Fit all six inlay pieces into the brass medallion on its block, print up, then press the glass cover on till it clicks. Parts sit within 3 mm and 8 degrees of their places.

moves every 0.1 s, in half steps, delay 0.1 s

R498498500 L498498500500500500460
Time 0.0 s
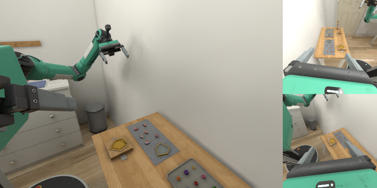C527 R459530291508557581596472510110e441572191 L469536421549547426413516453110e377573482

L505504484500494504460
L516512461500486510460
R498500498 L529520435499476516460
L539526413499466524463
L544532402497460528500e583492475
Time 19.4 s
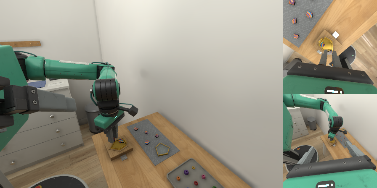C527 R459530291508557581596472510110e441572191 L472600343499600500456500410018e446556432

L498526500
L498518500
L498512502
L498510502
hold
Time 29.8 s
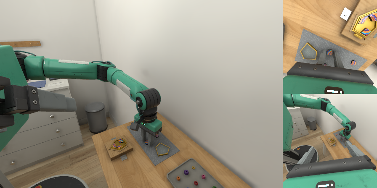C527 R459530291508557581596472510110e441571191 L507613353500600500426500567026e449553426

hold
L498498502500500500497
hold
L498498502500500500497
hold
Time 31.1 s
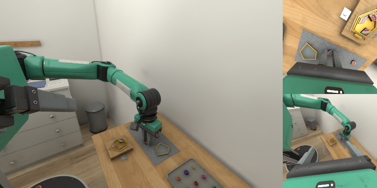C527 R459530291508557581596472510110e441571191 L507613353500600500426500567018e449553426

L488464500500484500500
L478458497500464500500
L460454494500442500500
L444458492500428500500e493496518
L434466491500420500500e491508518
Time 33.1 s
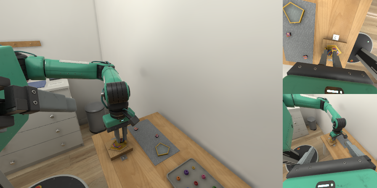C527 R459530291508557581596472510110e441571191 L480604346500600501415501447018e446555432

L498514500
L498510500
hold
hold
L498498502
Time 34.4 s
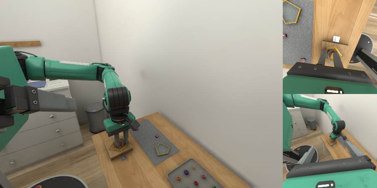C527 R459530291508557581596472510110e441571191 L480607346500600500415500447024e445557432

L507478524500506500500
L518478549500508500500
L529484569500514500500
L535492583500518500500
L537500587500520500500
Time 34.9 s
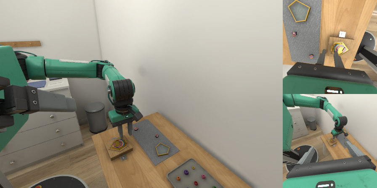C527 R459530291508557581596472510110e441571191 L484603355500600500412500453028e443554438

L535506583500520500500
L528514563500518500500
L516520541500514498500
L507514520
hold
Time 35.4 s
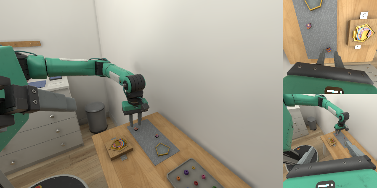C527 R459530291508557581596472510110e441572191 L493606373500600500405500469028e437553448

hold
hold
L498514502500502500500
L498528502500504500500
L498528502
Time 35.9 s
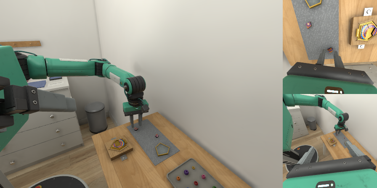C527 R459530291508557581596472510110e441572191 L493609374500600500404500471028e437554448

L498520500500502500500
L498510500
hold
hold
L498498502500500500497
hold
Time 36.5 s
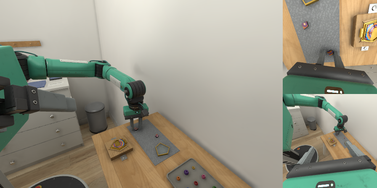C527 R459530291508557581596472510110e441572191 L493613374500600500404500472028e436556448

L498498500500500500497
L498498500500500500497
L498498502500500500497
L498498502500500500497
L498498502500500498497
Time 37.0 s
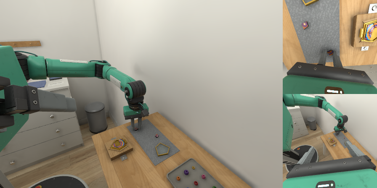C527 R459530291508557581596472510110e441572191 L494613374500600500404500472020e436556448

L498498500500500498497
hold
L498498502500500500497
hold
L498498502500500500497
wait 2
L498488500
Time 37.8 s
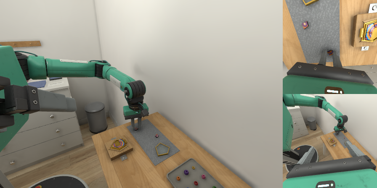C527 R459530291508557581596472510110e441572191 L493613374500600501404500472020e436556448

L496476498
L486460487500510500500
L475448471500522500500
L460448448500534500500
L447456432500542500500
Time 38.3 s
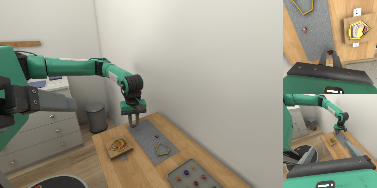C527 R459530291508557581596472510110e441572191 L490603370500600500401500483020e438553447

L439466422500546500500
L441474422500546500500
L450486434500540502500
L464496455500530502500
L481500477498516500500
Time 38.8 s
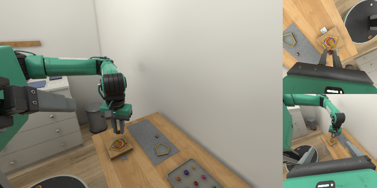C527 R459530291508557581596472510110e441572191 L476597350500600501403500523020e444549438

hold
hold
L498498502500500500500
L498500502
L498512502
L498524502
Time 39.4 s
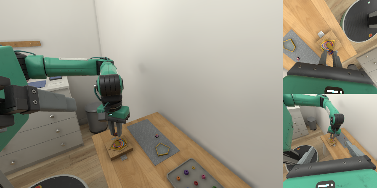C527 R459530291508557581596472510110e441571191 L475597348500600500404500527020e445549436

L498532502
L498532500500502500500
L498526500
L498518502500500500500
L498514502
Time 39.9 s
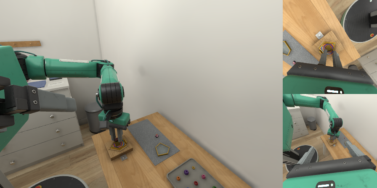C527 R459530291508557581596472510110e441571191 L475605348500600500404500528020e444553436

L498510502
L498504500
hold
hold
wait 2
L498498502500500500506
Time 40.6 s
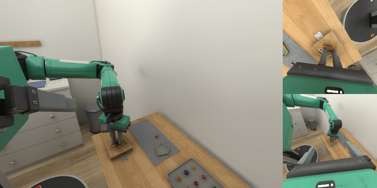C527 R459530291508557581596472510110e441571191 L475607348500600500404500528020e444555436

hold
hold
hold
L498494500
L498486500
L512480506500502500496
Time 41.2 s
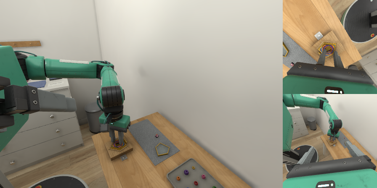C527 R459530291508557581596472510110e441572191 L475607348500600500404500528026e444554436

L539478516500504500500
L565482525500508500500
L583488529500512500500
L595492532500514500500
L597496534500516498500
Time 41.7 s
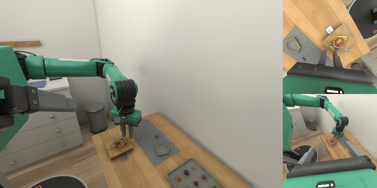C527 R459530291508557581596472510110e441571191 L488603353499600500406499533022e445551435

L595500534500516498500
L593506532498516498500
L579512527498514498500
L557518520500510498500
L534516513500508498500
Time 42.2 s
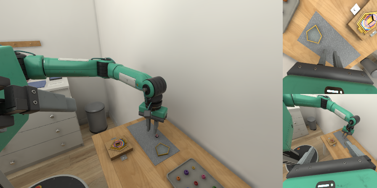C527 R459530291508557581596472510110e441571191 L514604361499600500412500547022e449549428

L512508506
hold
L498498502
hold
L498506500
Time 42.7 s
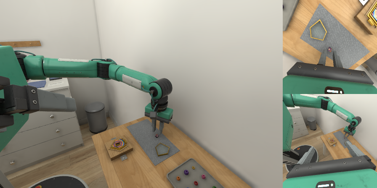C527 R459530291508557581596472510110e441571191 L519607363500600500413500550022e449549426

L498520502
L498528502
L498524502
L498514500
hold
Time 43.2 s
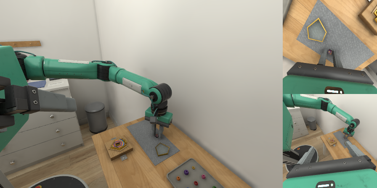C527 R459530291508557581596472510110e441571191 L519612363500600500413500550022e449552425

hold
L498498502500500500497
hold
L498498502500500500497
L496498500500500500497
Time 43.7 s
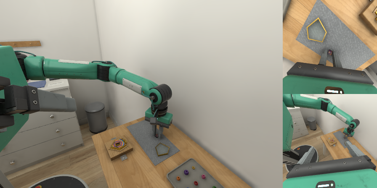C527 R459530291508557581596472510110e441571191 L519613363500600500413500550017e449552425

L496498500500500500497
L498498502500500500497
L498498502500500500497
hold
L498498500500500500497
hold
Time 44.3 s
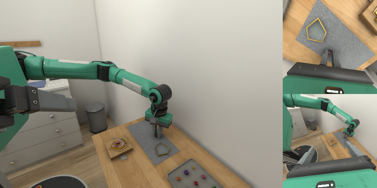C527 R459530291508557581596472510110e441571191 L519613363500600500413500550014e449552425

L498498502500500500497
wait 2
L498488502
L496478500500496498500
L490470498500480498500
L480466495500462500500
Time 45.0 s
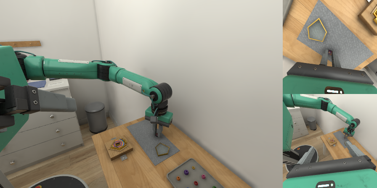C527 R459530291508557581596472510110e441571191 L519611363500600500413500549014e449551425

L468466489500442500500
L457470482500424500500
L449474480500414500500
L447478480500412500500
L447482480498412500500
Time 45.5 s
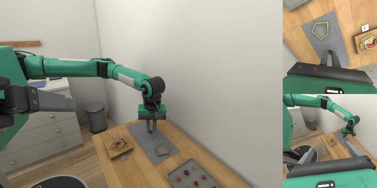C527 R459530291508557581596472510110e441571191 L510603359500600500400500492014e448549429

L447484480498412500500
L447486480500412500500
L447486478500412502500e496518502
L445488478500410502500
L445490478500410500500
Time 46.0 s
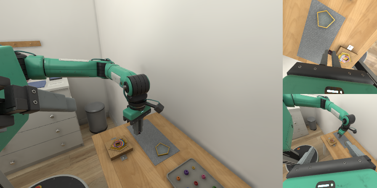C527 R459530291508557581596472510110e441572191 L495598353500600500439500420014e447551432

L445492478500412500500
L445492478498412500500
L445494480498412500500e500504498
L449496482500414500500e504482498
L459498484500426502500e504486496
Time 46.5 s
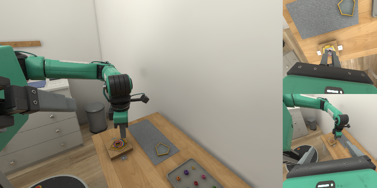C527 R459530291508557581596472510110e441572191 L481597347501600500519500402014e446555432

L468502487500444502500e502504494
L482502493500468500500
hold
hold
hold
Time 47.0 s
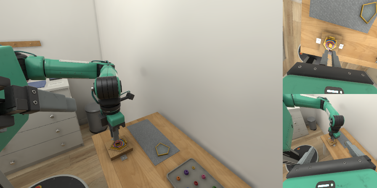C527 R459530291508557581596472510110e441571191 L474597344500600500559500419014e446553431

L502510504
L506524506
L506532506
L504534504
L502528504
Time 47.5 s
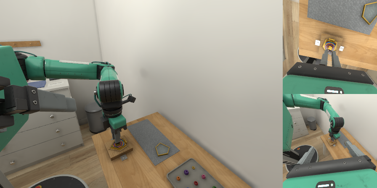C527 R459530291508557581596472510110e441571191 L475602344500600500558500419014e446556432

L498518502
L498512500
L498510500
hold
hold
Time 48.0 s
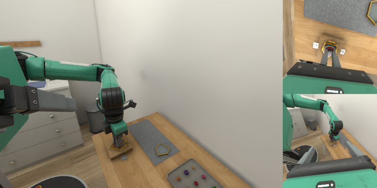C527 R459530291508557581596472510110e441571191 L476607345500600500558500419014e445559432

hold
L498498502500502500506
hold
hold
hold
L498494502
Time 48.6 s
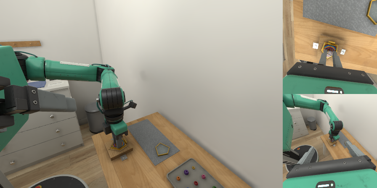C527 R459530291508557581596472510110e441571191 L476607345500600500558500418020e445559432

L496484502
L512478500500498500540
L542478500500496500540
L570482499498492500534
L590488497498490500500
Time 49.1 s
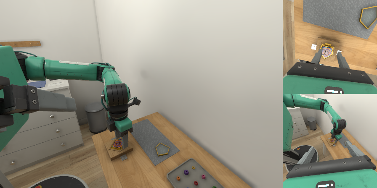C527 R459530291508557581596472510110e441571191 L482603345500600500559500420062e446556431

L600494498500490500500
L602498498500490498500
L602502498500488498500
L598506500500488498500
L586510499500490498500
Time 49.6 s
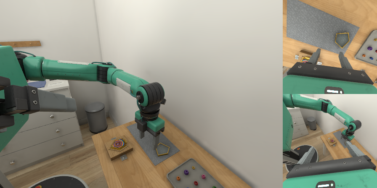C527 R459530291508557581596472510110e441571191 L510603344499600500568501426064e452553418

L564518500500490498500
L536516501
hold
L500500502
hold
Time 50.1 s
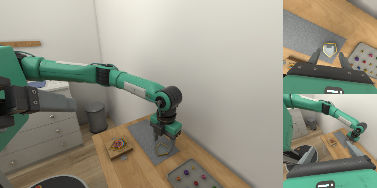C527 R459530291508557581596472510110e441571191 L522606343499600500571500430064e454552407

hold
L500514500
L500528500500498500500
L498528500
L498520502
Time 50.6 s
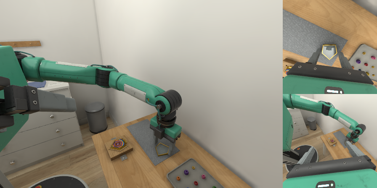C527 R459530291508557581596472510110e441571191 L522611343499600500572501431064e454554406

L498510502
hold
hold
L496498500500500498460
L496498500500500498460
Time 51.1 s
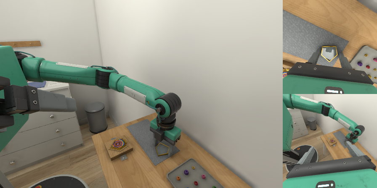C527 R459530291508557581596472510110e441571191 L523613343500600500572500431061e454555406

L498498502500500500490
L498498502500500500490
L498498502500500500490
hold
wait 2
L498488500
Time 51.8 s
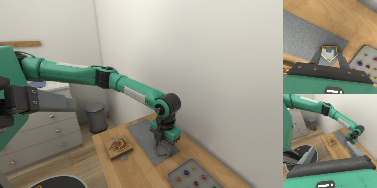C527 R459530291508557581596472510110e441571191 L522613343500600500572500431055e454555406

L494476500
L478462501500506500500
L458452502500510500500
L434452501498514500500
L416460503500520500500
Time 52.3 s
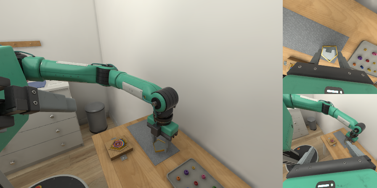C527 R459530291508557581596472510110e441571191 L518606343500600500569500428055e453552411

L406468502500522502500
L402472500500522502500
L400478500500524502500
L400482502500524502500
L400484500500522502500
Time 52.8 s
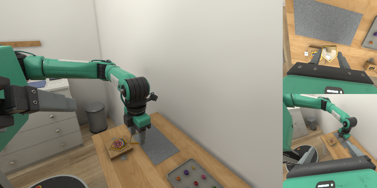C527 R459530291508557582596472510110e441572191 L494597343501600500553500415055e449551425

L406486500500522502500
L422494501500520502500
L442500500500514500500
L468500501500508500500
hold
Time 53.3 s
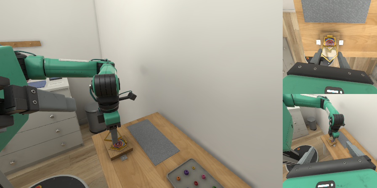C527 R459530291508557581596472510110e441572191 L472595343501600500537500407055e446551432

hold
hold
L512514506
L526530511
L528542513
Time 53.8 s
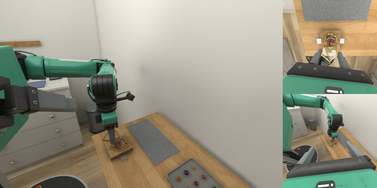C527 R459530291508557581596472510110e441571191 L472596344500600500536500407055e446552433

L522546511
L510536506
L502522502
L498512500
L498508500
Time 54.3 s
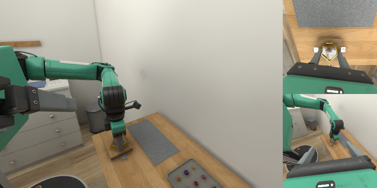C527 R459530291508557581596472510110e441571191 L477607346500600500536500407055e445557433

L498504502
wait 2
L498504502
L498508502
L498510502
L498514502
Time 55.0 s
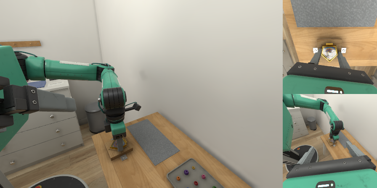C527 R459530291508557581596472510110e441571191 L477608346500600500536500407055e445558433

hold
L498514502
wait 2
L498510502
L498504502
L498502502
L498500502
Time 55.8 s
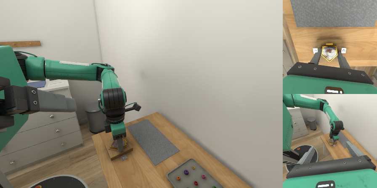C527 R459530291508557581596472510110e441572191 L477608346500600500536500407055e445558433

hold
hold
L498500502500500500512
hold
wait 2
L496492500
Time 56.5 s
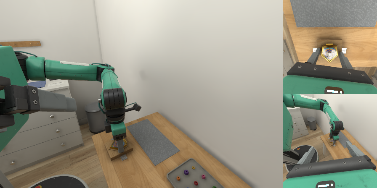C527 R459530291508557581596472510110e441571191 L477609346500600500536500407067e445558433

L496482500
L498466502
L498446502498500498500
L494426504496500492500
L488410506495500484500
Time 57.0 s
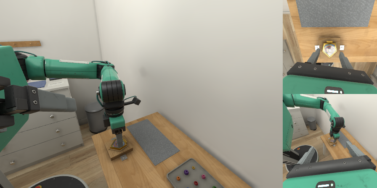C527 R459530291508557581596472510110e441571191 L477599346502600499536498407067e445554433

L480402507493500478500
L470406511491500474500
L465420513491500472500
L468444511491500476500
L478466509493500484500
